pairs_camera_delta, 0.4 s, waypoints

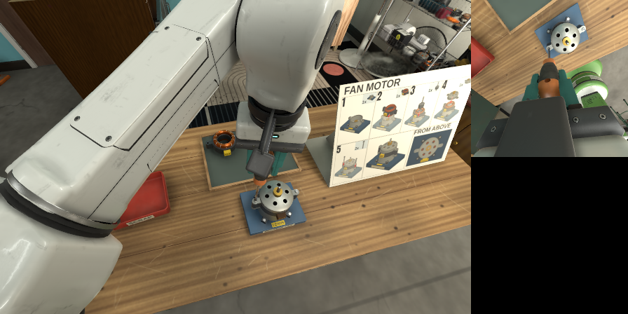R 50 15 370, 0 58 81, 100 8 -5, 31. Base. Head -12 56. Camera 578, 0 -56 -83

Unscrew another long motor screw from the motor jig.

position x=+3 y=+0 z=+3 rotation rx=+0.4 ry=-31.0 rz=-45.5 grip=-31 | base forward=+0 left=+0 turn_left=+0.0 | head pan=+0.1 tilt=+0.0
